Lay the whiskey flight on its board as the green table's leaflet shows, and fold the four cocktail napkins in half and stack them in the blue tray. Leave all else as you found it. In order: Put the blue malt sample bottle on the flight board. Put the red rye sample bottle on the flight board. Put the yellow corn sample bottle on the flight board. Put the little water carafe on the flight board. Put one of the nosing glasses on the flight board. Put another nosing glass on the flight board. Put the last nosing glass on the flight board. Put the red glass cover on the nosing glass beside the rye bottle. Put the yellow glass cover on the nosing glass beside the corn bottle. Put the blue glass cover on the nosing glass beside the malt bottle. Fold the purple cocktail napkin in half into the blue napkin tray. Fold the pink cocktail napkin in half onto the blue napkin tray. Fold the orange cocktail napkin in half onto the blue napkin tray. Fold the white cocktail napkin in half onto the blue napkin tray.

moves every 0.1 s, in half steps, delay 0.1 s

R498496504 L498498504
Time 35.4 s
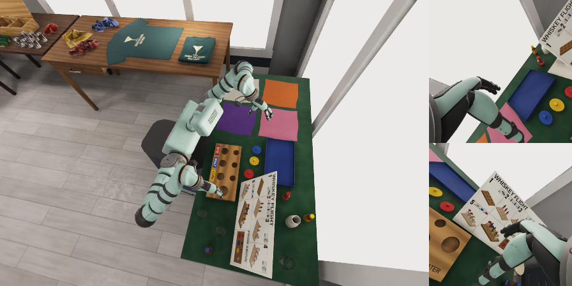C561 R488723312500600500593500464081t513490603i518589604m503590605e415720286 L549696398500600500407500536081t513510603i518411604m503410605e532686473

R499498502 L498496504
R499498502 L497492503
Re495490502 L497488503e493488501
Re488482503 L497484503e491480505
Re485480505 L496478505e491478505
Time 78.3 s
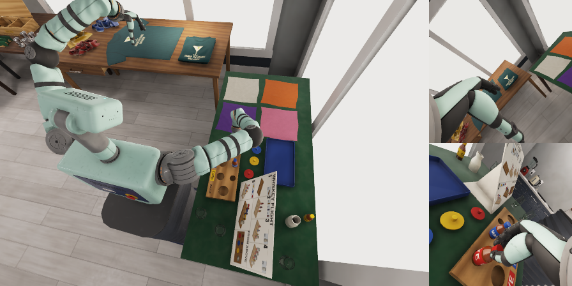C561 R523757387500600500480500402010t513528604i518550605m503553605e533670353 L418617450500600500475500403081t513510603i518411604m503410605e347601401

Rt500499500i500501500m500501500
hold
Rt500499500i500502500m500502500
Rt500498500i500502500m500502500
R496498498t500494500i500507500m500506500
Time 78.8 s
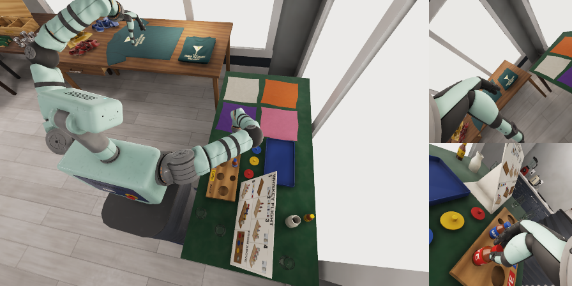C561 R523757387500600500480500402015t513526605i518552605m503555605e533670353 L418617450500600500475500403081t513510603i518411604m503410605e347601401

Rt500489500i500511500m500510500
Rt500491500m500507500
hold
hold
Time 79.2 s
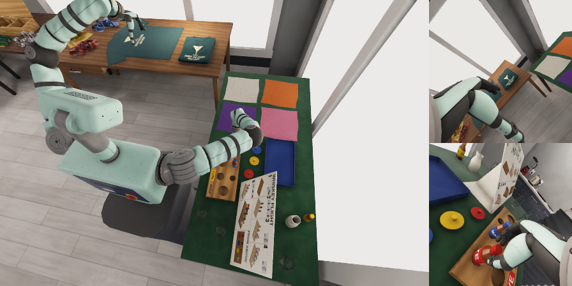C561 R523757387500600500480500402035t512516605i518562605m503563605e533671353 L418617450500600500475500403081t513510603i518411604m503410605e347601401

hold
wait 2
R499492497
R499486497
R498476499
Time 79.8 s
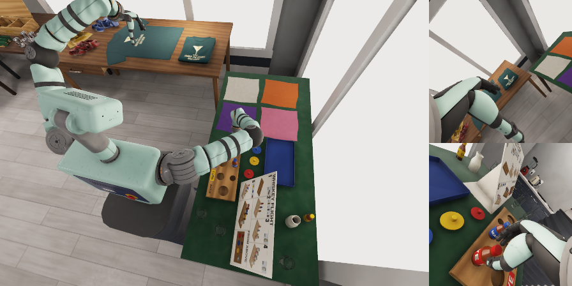C561 R523756387500600500480500402036t512515605i518563605m503563605e533670353 L418617450500600500475500403081t513510603i518411604m503410605e347601401

R496466498
R496458498
R499456497
R511458489
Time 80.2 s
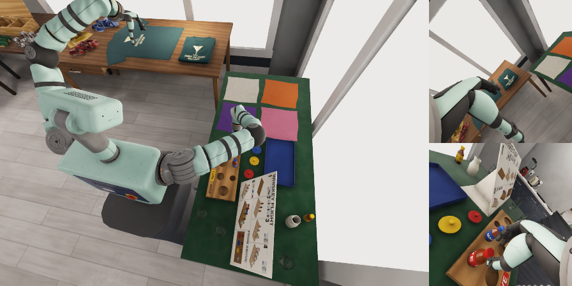C561 R523748387500600500480500402036t512515605i518563605m503563605e535664351 L418617450500600500475500403081t513510603i518411604m503410605e347601401

R527464483
R547474472
R564482462
R573486457
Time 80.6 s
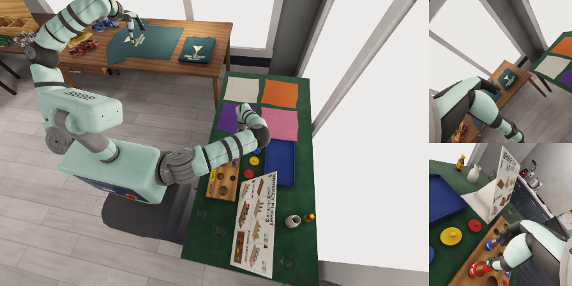C561 R533743381500600500480500402036t512515605i518563605m503563605e539659345 L418617450500600500475500403081t513510603i518411604m503410605e347601401

R575486456500498500500
R575486456
R574486458
R574484458
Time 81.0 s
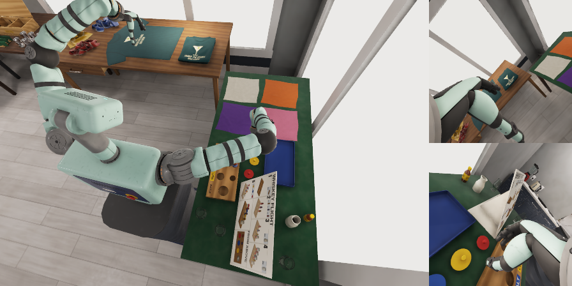C561 R549740373499600500481500402036t512515605i518563605m503563605e541656339 L418617450500600500475500403081t513510603i518411604m503410605e347601401

R573484455
R573486457
R574486458499498497500
R574486458
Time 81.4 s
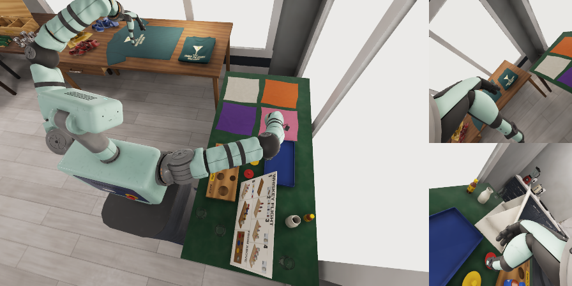C561 R568738363500600500482500402036t512515605i518563605m503563605e542654333 L418617450500600500475500403081t513510603i518411604m503410605e347601401

R573484457501498498500
R573484455
R573486455500498500500
R568488453500496500500
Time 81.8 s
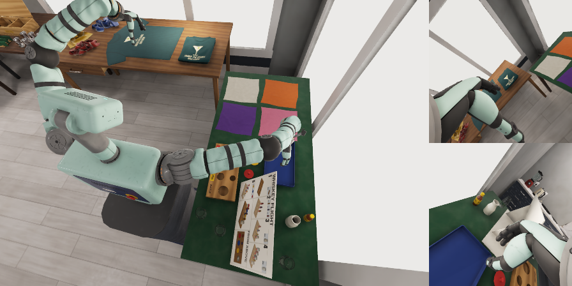C561 R585735353499600500483500402036t512515605i518563605m503563605e543655332 L418617450500600500475500403081t513510603i518411604m503410605e347601401

R559492447499492497500
R543498434499486497500
R531502422501480498500
R524504417501478498500
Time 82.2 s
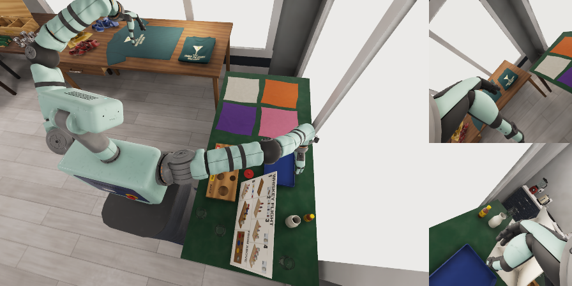C561 R596735339499600500493500400036t512515605i518563605m503563605e544656326 L418617450500600500475500403081t513510603i518411604m503410605e347601401

R521506415501478498500
R519506415501478498500
R521506415500476500500
R521506415500476500500
